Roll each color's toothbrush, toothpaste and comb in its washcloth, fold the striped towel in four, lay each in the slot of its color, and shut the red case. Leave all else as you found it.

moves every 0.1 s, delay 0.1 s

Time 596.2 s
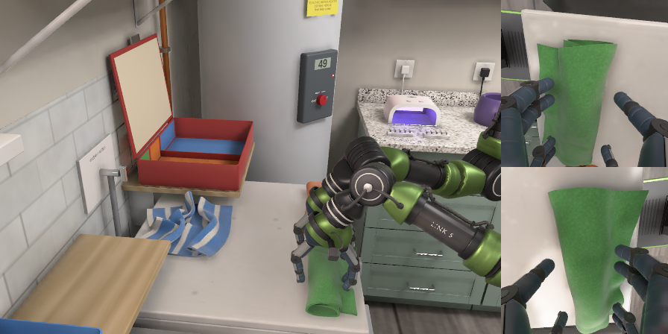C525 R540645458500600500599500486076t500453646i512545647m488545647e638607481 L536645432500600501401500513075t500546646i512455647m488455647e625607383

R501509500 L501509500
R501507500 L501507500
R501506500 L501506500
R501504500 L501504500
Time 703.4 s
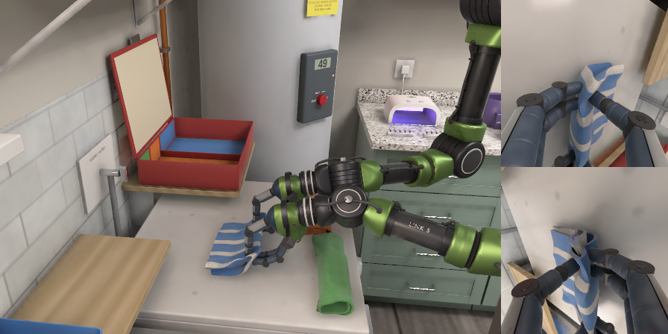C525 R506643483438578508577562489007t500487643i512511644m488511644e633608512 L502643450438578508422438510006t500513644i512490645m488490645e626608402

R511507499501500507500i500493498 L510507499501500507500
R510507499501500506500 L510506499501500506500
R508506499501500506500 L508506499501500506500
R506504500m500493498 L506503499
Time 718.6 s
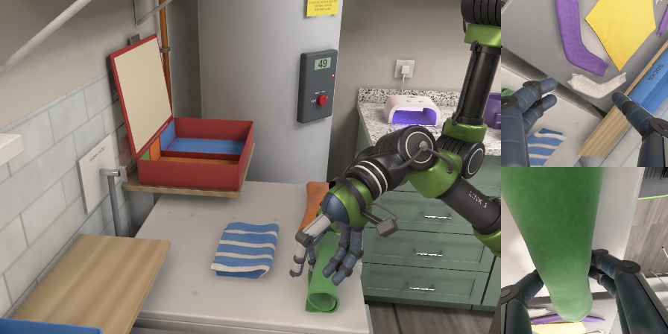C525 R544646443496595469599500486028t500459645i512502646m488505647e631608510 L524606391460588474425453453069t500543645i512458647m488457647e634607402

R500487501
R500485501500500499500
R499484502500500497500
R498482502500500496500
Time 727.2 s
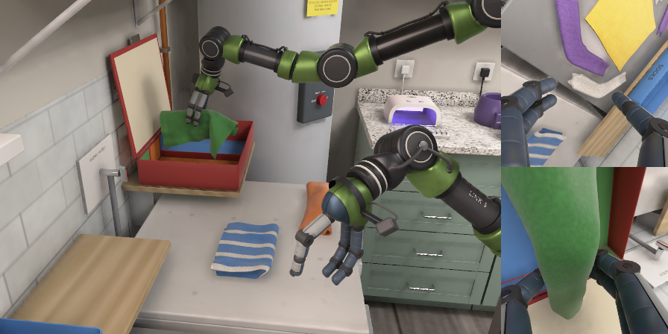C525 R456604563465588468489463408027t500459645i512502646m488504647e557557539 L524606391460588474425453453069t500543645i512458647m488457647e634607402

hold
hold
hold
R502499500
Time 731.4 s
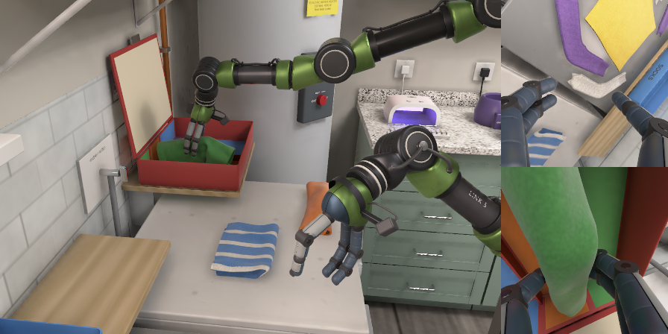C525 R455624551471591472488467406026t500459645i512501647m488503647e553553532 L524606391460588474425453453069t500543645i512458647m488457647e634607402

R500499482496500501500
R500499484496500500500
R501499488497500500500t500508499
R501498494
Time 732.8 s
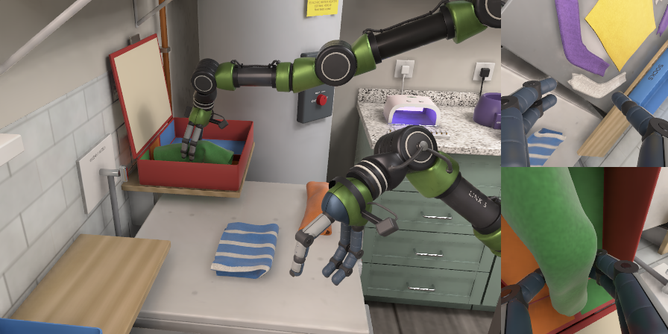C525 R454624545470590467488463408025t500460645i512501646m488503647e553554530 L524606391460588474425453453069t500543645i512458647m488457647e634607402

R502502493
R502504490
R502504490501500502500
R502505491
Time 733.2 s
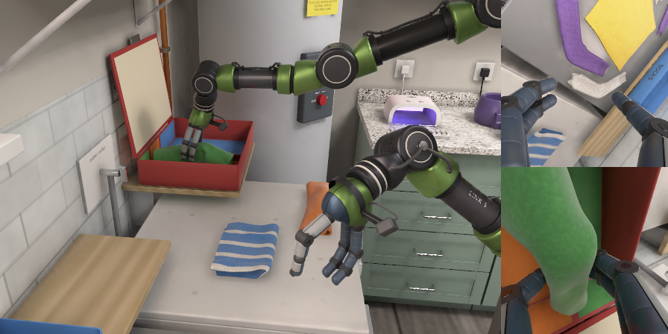C525 R454625543470589467489462408025t500460645i512501646m488503647e554556529 L524606391460588474425453453069t500543645i512458647m488457647e634607402

R502505492
R501504493500500501500
R501505493500500501500
R501506493
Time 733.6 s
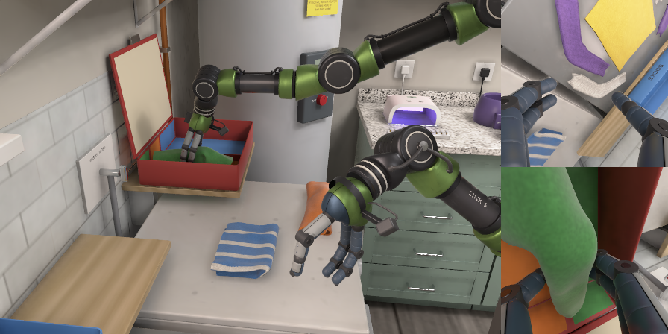C525 R454627540468589468489463408025t500460645i512501646m488503647e555558527 L524606391460588474425453453069t500543645i512458647m488457647e634607402

R501507494501501501500
R501507494
R501507495502500501500
R502504496501500501500
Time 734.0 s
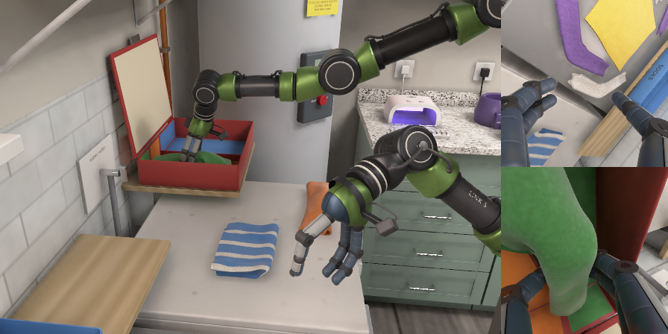C525 R454630538467589469489463408025t500460645i512501646m488503647e554558526 L524606391460588474425453453069t500543645i512458647m488457647e634607402

hold
R502499500
hold
hold
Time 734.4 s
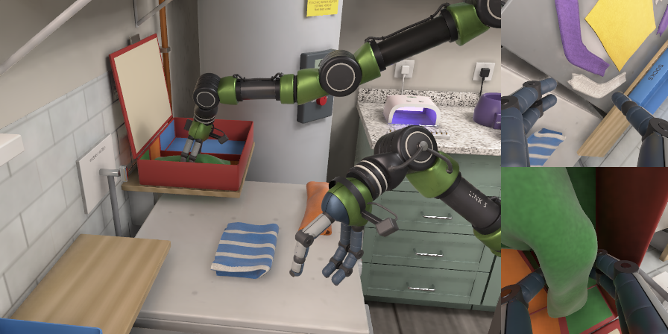C525 R454631538467589469489464407025t500460645i512501646m488503647e555559526 L524606391460588474425453453069t500543645i512458647m488457647e634607402

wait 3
R502498501
hold
R502498502
R502499502
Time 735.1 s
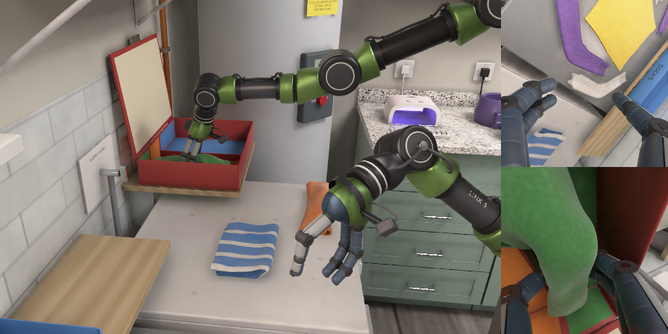C525 R454631538467589469489464407025t500460645i512501646m488503647e555558526 L524606391460588474425453453069t500543645i512458647m488457647e634607402

R502499502
R502498502t500510500i500501499m500500499
R502498502t500513500i500514500m500512500
R502498502t500514500i500519500m500517500
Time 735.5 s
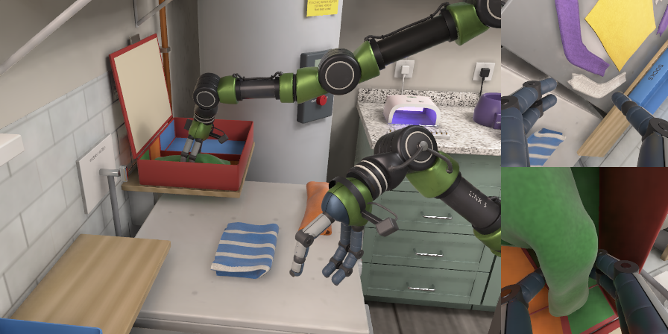C525 R454631539467589469489464407026t500462645i512503647m488506647e555558527 L524606391460588474425453453069t500543645i512458647m488457647e634607402

R503498502t500511500i500519500m500518500
Rt500508499i500517499m500515499
Rt500506499i500510499
Rt500503500i500503500m500502500
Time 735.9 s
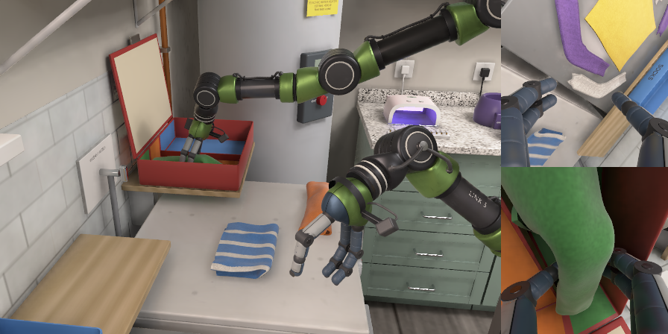C525 R454631540467589469489464407034t500474645i512525646m488526647e555558527 L524606391460588474425453453069t500543645i512458647m488457647e634607402

Rt500499500i500499500m500498500
Rt500501500m500498500
Rt500505499i500497500m500496500
Rt500504499m500498500
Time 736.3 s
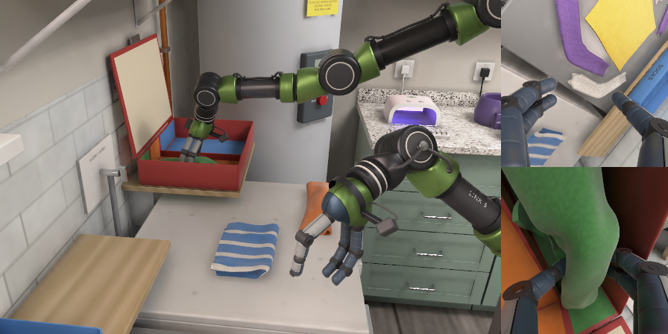C525 R454631539467589469489464407033t500476645i512526646m488526646e555558527 L524606391460588474425453453069t500543645i512458647m488457647e634607402

hold
Rt500501500m500499500
hold
hold
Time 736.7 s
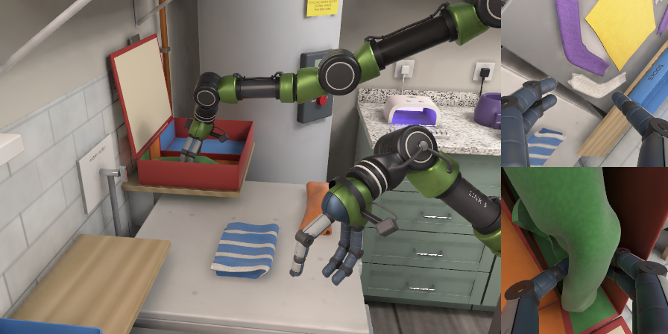C525 R454631539467589469489464407029t500478645i512525646m488525647e555558527 L524606391460588474425453453069t500543645i512458647m488457647e634607402

R502498501t500499500i500499500m500500499
R502497502500501500500t500497500i500501500m500501500
R502496502t500492500i500504500m500505500
R502496502499501500500t500494500i500503500m500503500
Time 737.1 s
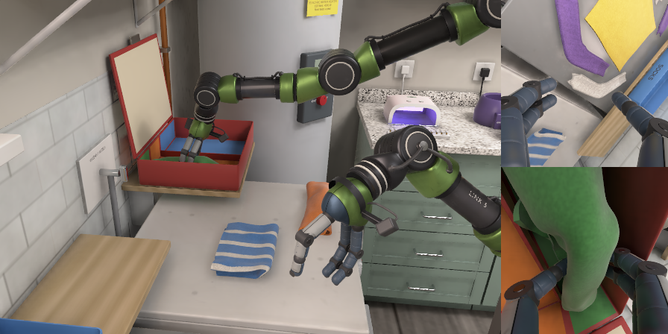C525 R454631540467589469489464407032t500476645i512525646m488525646e555558527 L524606391460588474425453453069t500543645i512458647m488457647e634607402

R502496502499500500500t500492500i500506500m500506500
R502496502t500496500i500504500m500504500
R502495502t500494500i500506500m500506500
R502495502499500500500
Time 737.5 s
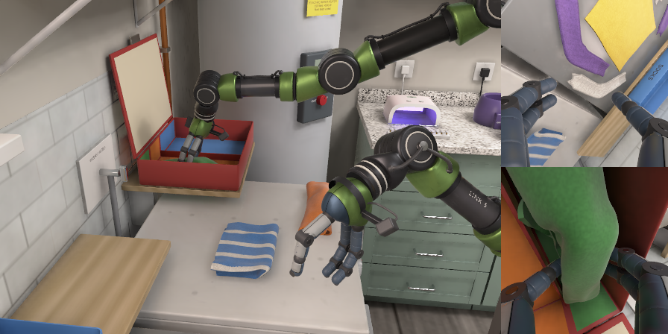C525 R454630541467589469488463408046t500468645i512531647m488531646e555558528 L524606391460588474425453453069t500543645i512458647m488457647e634607402

R502495503t500494500i500506500m500506500
R502494503499500500500i500504500
R503494503499500500500t500494500i500506500m500506500
R503494502i500504500
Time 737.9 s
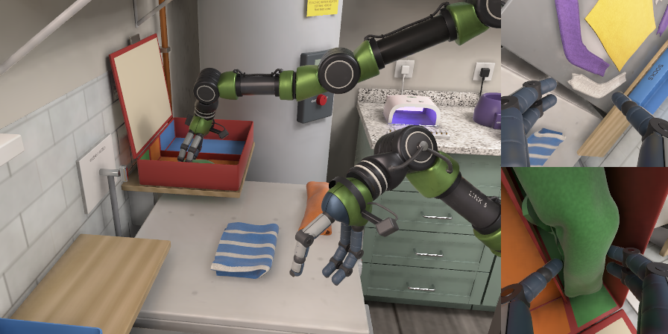C525 R454628542467589468488462408057t500462645i512537647m488536646e555558528 L524606391460588474425453453069t500543645i512458647m488457647e634607402

R503494502t500496500i500505500m500505500
R502494502t500497500i500504500m500504500
R502494502t500497500
R502495501t500497500i500503500m500503500
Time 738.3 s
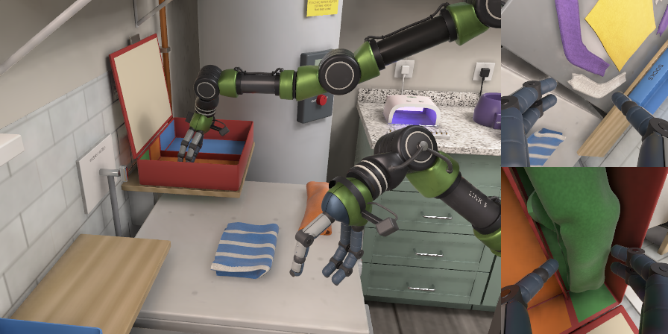C525 R454627542467588467488462408067t500457645i512542647m488542646e555559529 L524606391460588474425453453069t500543645i512458647m488457647e634607402

R503494501
R503494501t500498500i500502500
R503492500
R503490500i500501500m500501500
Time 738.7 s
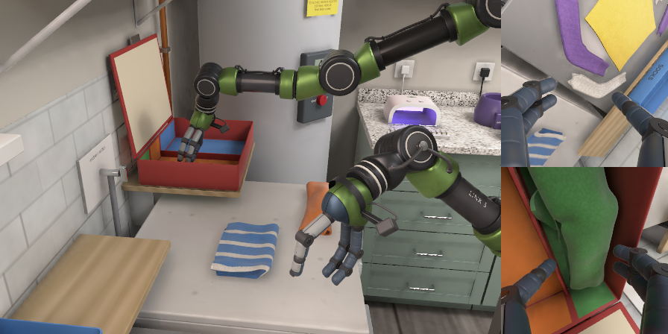C525 R454625543467588467488462408072t500455645i512544647m488544646e556560529 L524606391460588474425453453069t500543645i512458647m488457647e634607402

R503488499501500500500i500501500
R503486499t500499500m500502500
R503485499502500500500i500501500
R503484499502500500500t500499500i500501500
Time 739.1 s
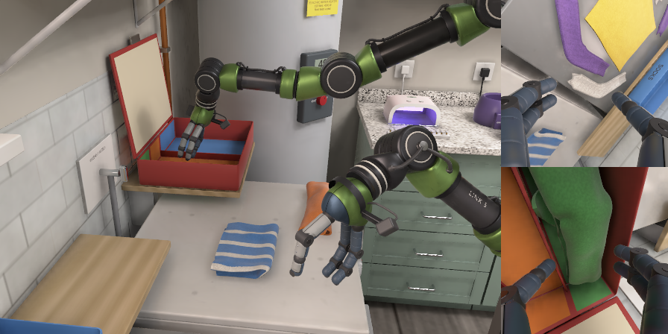C525 R455621543467589468488463408074t500454645i512545647m488545646e557562528 L524606391460588474425453453069t500543645i512458647m488457647e634607402

R504483499503500500500
R504483499503500500500t500499500i500501500m500501500
R505482498504500499500i500501500
R505482497505499498500t500499500
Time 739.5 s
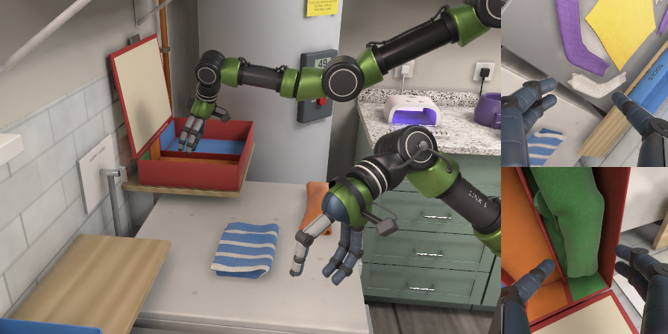C525 R456616543467590471488466407075t500453645i512545647m488546646e558563527 L524606391460588474425453453069t500543645i512458647m488457647e634607402

R506481496507499498500i500501500
R506480496509499497500
R508479495511500497500
R508480495511500496500
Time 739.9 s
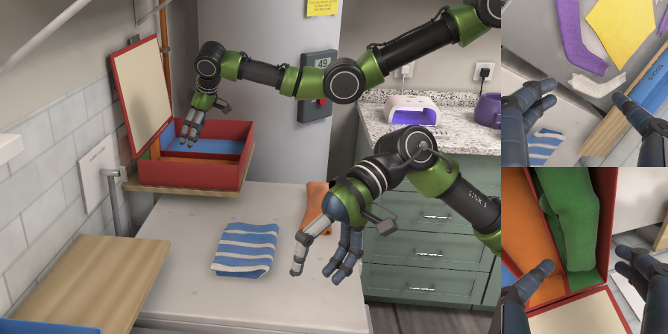C525 R457609542470593479488474404076t500453645i512546647m488546646e558564524 L524606391460588474425453453069t500543645i512458647m488457647e634607402

R506486496
hold
R502497500
hold
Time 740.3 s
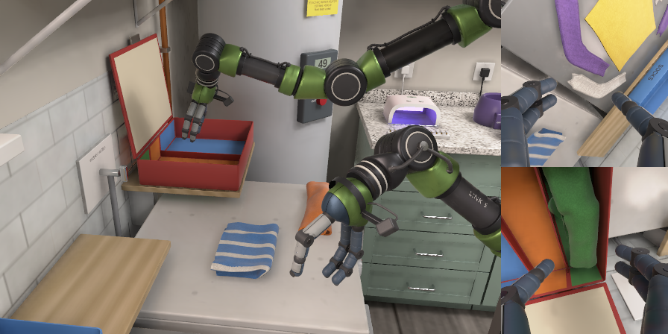C525 R459605541472595487487483402076t500453645i512546647m488546646e557564522 L524606391460588474425453453069t500543645i512458647m488457647e634607402

hold
hold
hold
R501500499501500500500
hold
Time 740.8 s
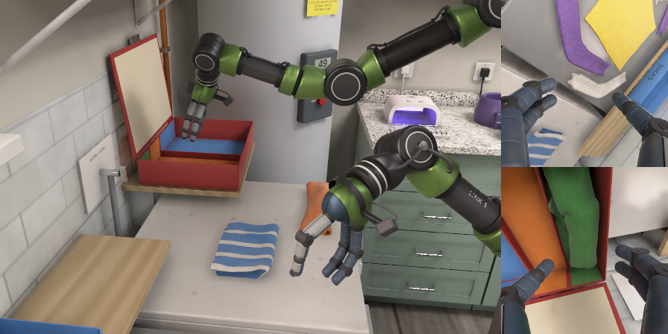C525 R459605541472595487487483402076t500453645i512546647m488546646e557564522 L524606391460588474425453453069t500543645i512458647m488457647e634607402

hold
R501499500
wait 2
R507498498501500499500
R513496495502499498500
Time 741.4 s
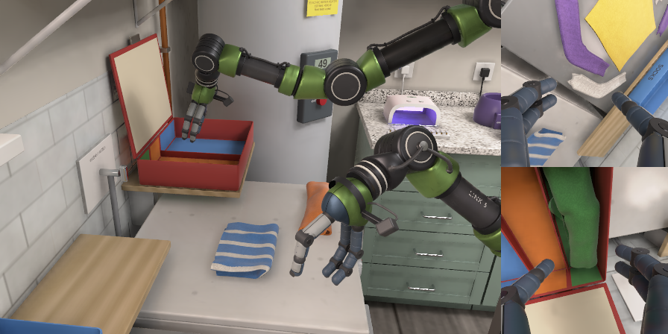C525 R459605541473595487487484402076t500453645i512546647m488546646e557564522 L524606391460588474425453453069t500543645i512458647m488457647e634607402

R519495492504499496500
R523494491505500495500
R525494490506500495500
R527493490506500495500
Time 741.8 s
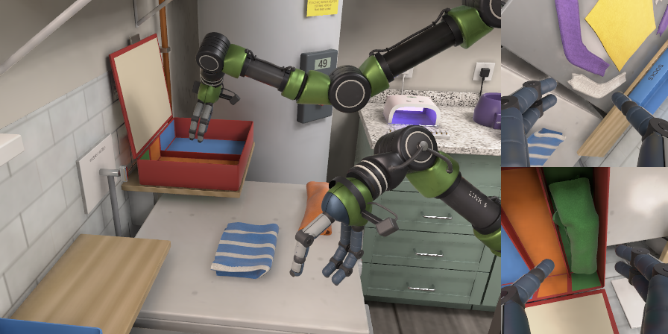C525 R466603538478597493487490401076t500453645i512546647m488546646e560569519 L524606391460588474425453453069t500543645i512458647m488457647e634607402

R526493489506500494500
R525493490505500494500
R522495491505500495500
R519496492504500496500
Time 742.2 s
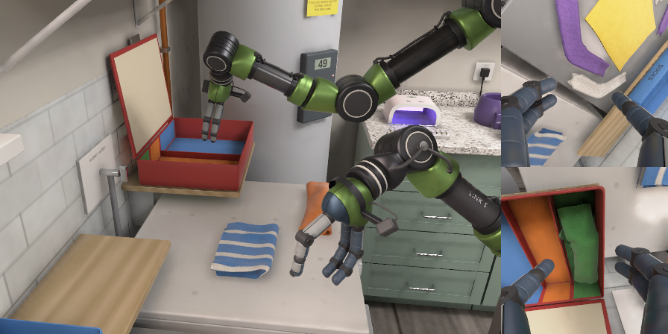C525 R475601534484599499487497401076t500453645i512546647m488546646e564573515 L524606391460588474425453453069t500543645i512458647m488457647e634607402

R513497495
R507498498
hold
hold
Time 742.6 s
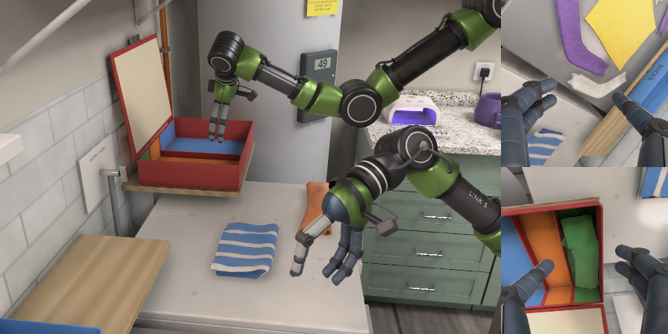C525 R478601533486599501487499401076t500453645i512546647m488546646e565575514 L524606391460588474425453453069t500543645i512458647m488457647e634607402

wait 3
B501498500
B502495500
B503493499
B503492499
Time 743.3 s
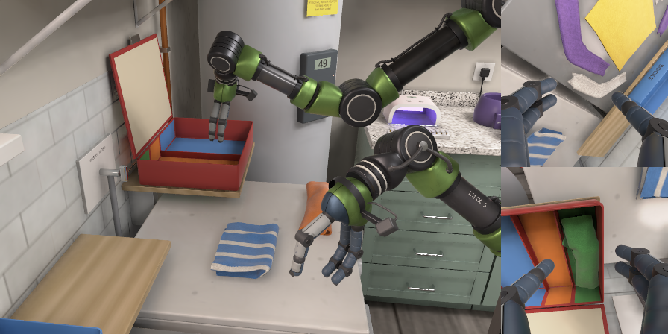C525 R478601534486599501487500401076t500453645i512546647m488546646e565575516 L524606392460588475425453453069t500543645i512458647m488457647e634607404

B503491499
B503491499
B503492499
B502494500
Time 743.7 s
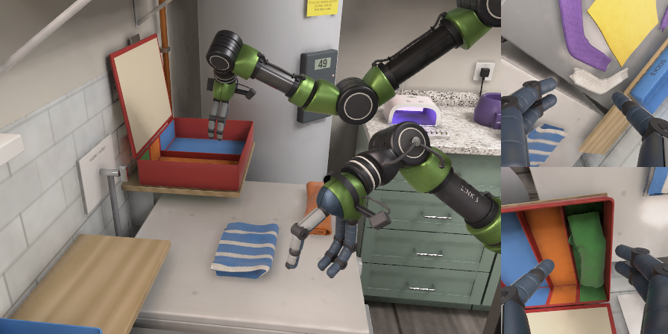C525 R477601539486599501486499401076t500453645i512546647m488546646e564575520 L523606397460588474425453453069t500543645i512458647m488457647e633607408

hold
hold
B501500500
B501499500
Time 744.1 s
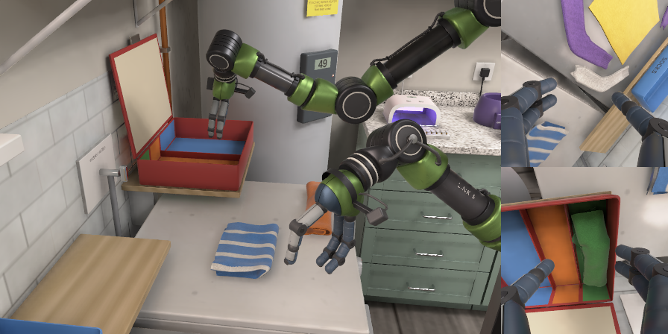C525 R477601540486599501486499401076t500453645i512546647m488546646e564575521 L523606398460588474425453453069t500543645i512458647m488457647e633607409

B501498499
B501497499
B501496500
B501496500
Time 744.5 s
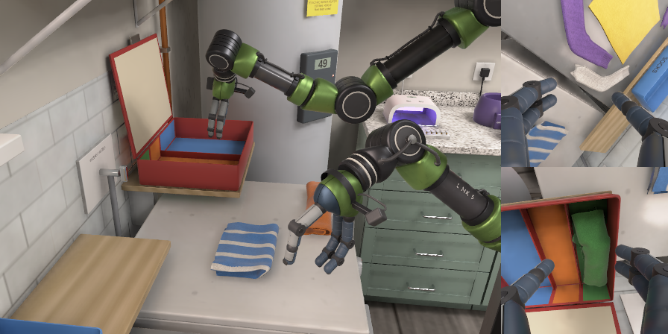C525 R477601541486599501486499401076t500453645i512546647m488546646e563575522 L522606399460588475425453453069t500543645i512458647m488457647e632607410

B502496500
B502495499
B502495500
B502495500
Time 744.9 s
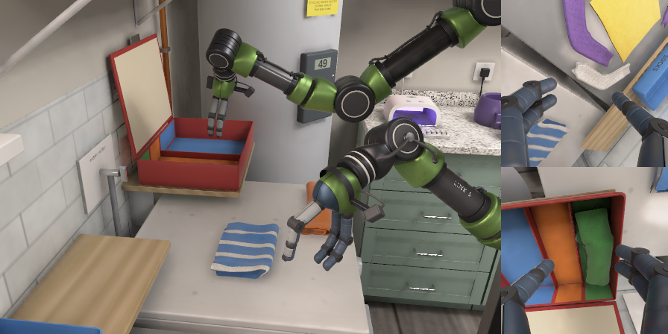C525 R476601543486599501486499401076t500453645i512546647m488546646e563575524 L522606401460588475425453453069t500543645i512458647m488457647e632607412

B502495500
B502495499
B502495499
B503495499
